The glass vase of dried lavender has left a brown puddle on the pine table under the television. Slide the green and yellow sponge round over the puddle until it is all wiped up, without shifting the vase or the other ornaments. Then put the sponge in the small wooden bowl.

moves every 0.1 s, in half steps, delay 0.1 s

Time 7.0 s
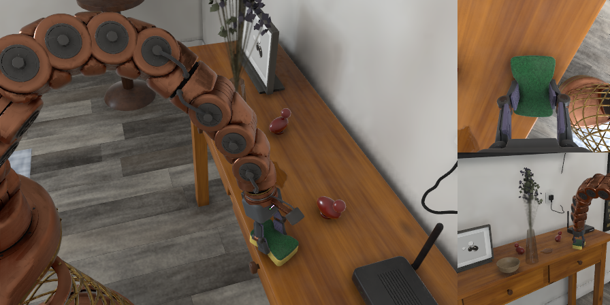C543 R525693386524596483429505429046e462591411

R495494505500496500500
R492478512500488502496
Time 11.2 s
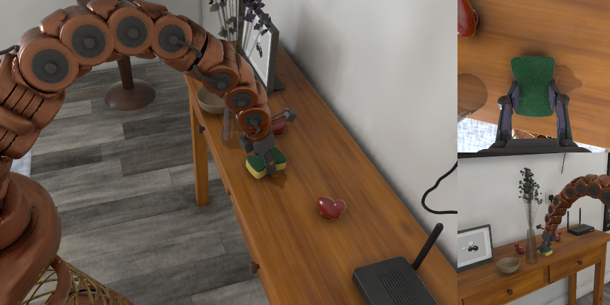C543 R527693449522596518550505413044e466589426

R551502465
R545502445
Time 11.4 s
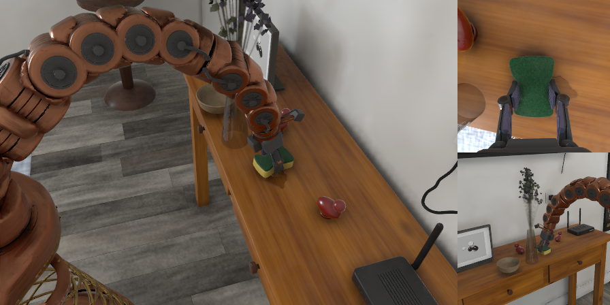C543 R532693448522596518550505413044e470592424

R529504432
R516502428
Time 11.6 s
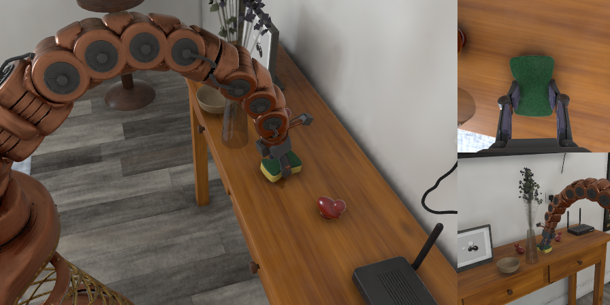C543 R536693443522596519550505413044e474593419

R494502430
R473504440
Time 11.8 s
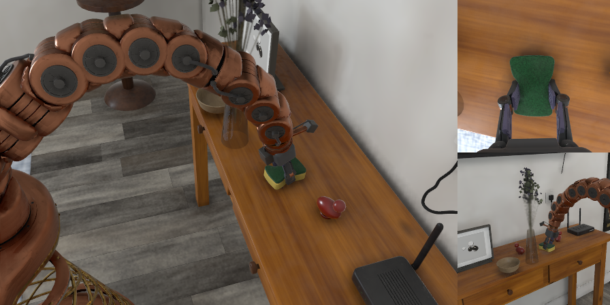C543 R537693436523596519550506413044e476593413

R452504470e479496506
R443500502
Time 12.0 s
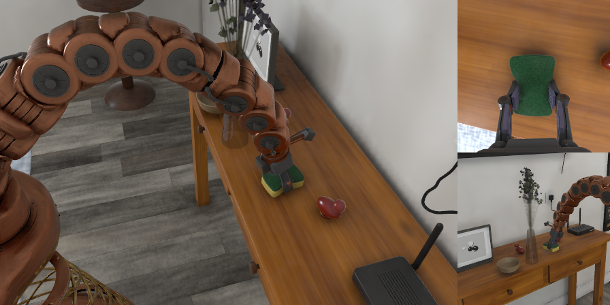C543 R534694430523595520550506413045e475591408

R440500531
R449500558
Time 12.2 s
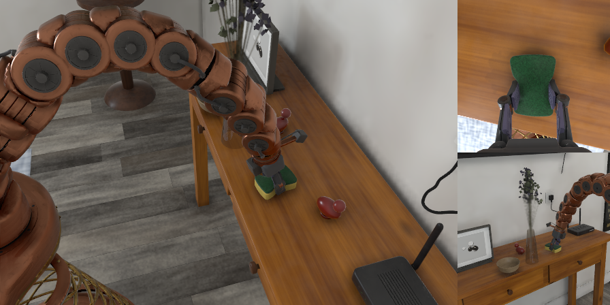C543 R528693430523595520550507413044e471588411

R462502572
R475500579
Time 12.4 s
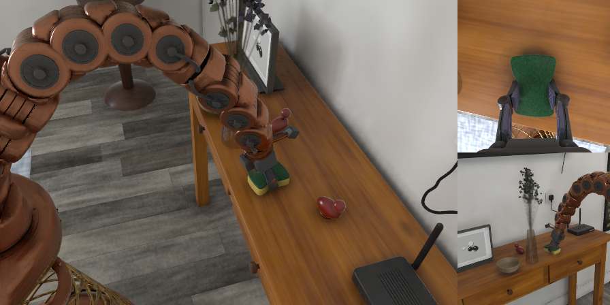C543 R525694433523595520549506413045e466587416

R502500569
R525500550
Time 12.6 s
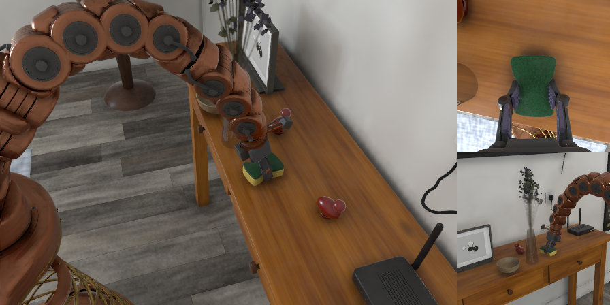C543 R523694441523596519549505413044e464587423

R546502516
R556502486
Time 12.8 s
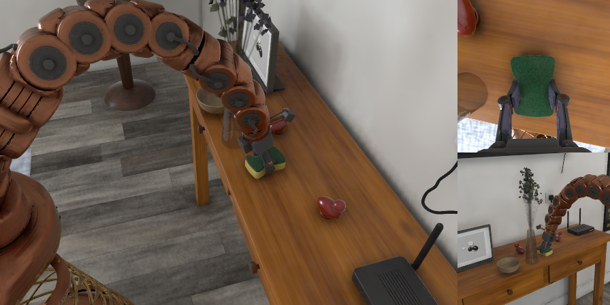C543 R526693449523596518550504413044e465589426

R551502455
R542500438
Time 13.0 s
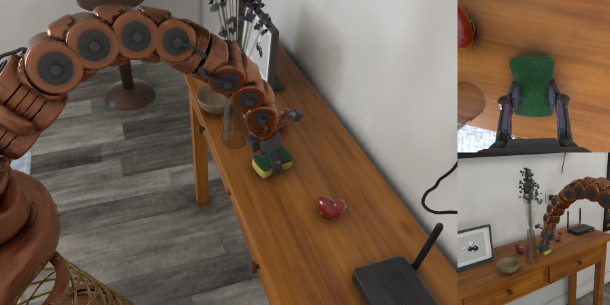C543 R531693448522596518550504413044e470592423

R519502426
R493502434
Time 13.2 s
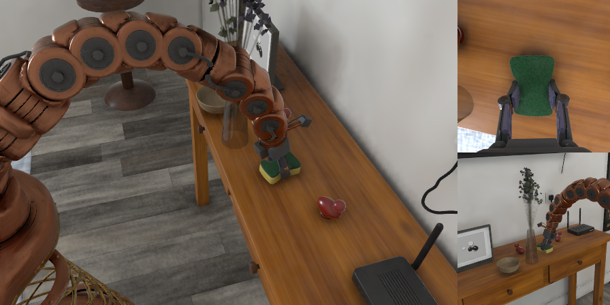C543 R535693441522596519550506413044e474593417

R461498460
R437490491
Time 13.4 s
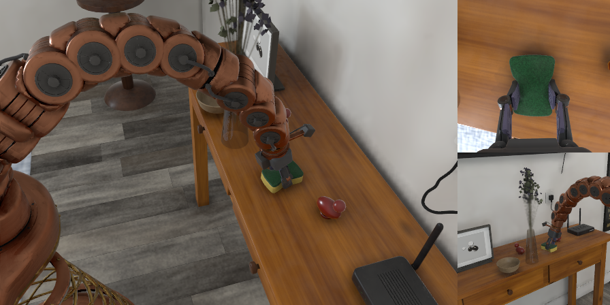C543 R534694433522595520549507413045e474591412

R415476515
R404466529
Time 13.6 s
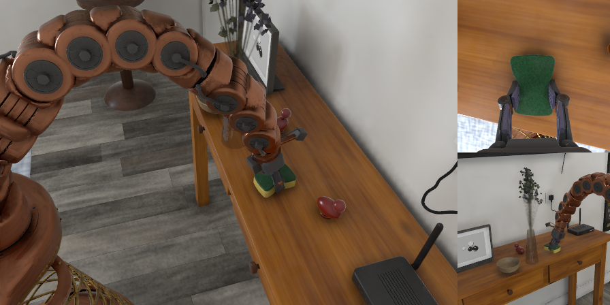C543 R527692431523595521549507413044e470588412

R398460534
R406464522
